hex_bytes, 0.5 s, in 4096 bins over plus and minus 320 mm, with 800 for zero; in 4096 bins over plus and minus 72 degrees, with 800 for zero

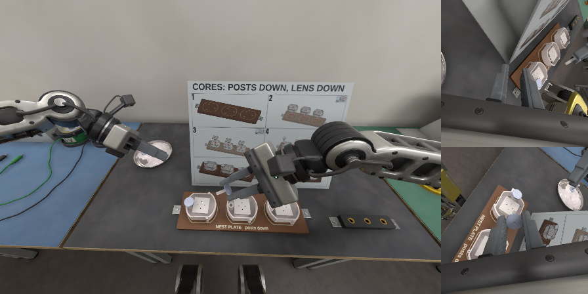R 20 292 158, -78 63 -1, -44 -54 71, 23. L -159 300 262, 74 67 0, 46 -52 -72, 19. Base. Head 0 46. Camera 1216, 0 72 70, 100 0 0

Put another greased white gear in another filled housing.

7C37B9826AA052A817FFF7E750569CACD513816D44800800800800800
